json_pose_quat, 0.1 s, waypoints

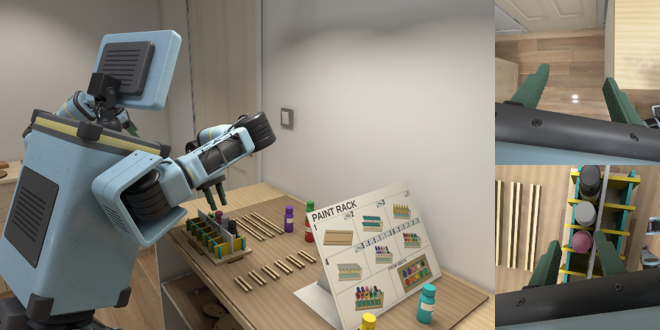R 408 -117 149, 4 -40 -92, -100 -8 -1, 44. L 414 396 339, 57 0 -82, -41 -86 -29, 70. Base. Camera -354 -932 651, 71 63 -30, 66 -75 -1
{"right": {"position": [0.408, -0.117, 0.149], "rotation": [0.135, 0.720, -0.663, 0.152], "gripper": 0.044}, "left": {"position": [0.414, 0.396, 0.339], "rotation": [0.080, -0.921, 0.249, -0.290], "gripper": 0.070}, "base": [0.000, 0.000, 0.000]}

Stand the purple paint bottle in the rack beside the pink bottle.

{"right": {"position": [0.422, -0.132, 0.159], "rotation": [0.142, 0.723, -0.659, 0.154], "gripper": 0.048}, "left": {"rotation": [0.079, -0.921, 0.249, -0.288]}}
